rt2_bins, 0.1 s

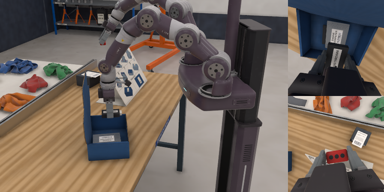R 518 -540 342, 56 2 -83, 4 -100 0, 61. L 485 34 159, -1 0 -100, 1 -100 0, 51. Base. Camera 469 1348 821, -10 -91 -41, -99 11 -1

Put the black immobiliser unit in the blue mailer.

0 128 128 128 128 128 128 117 128 128 128 128 128 128 138 132 137 127
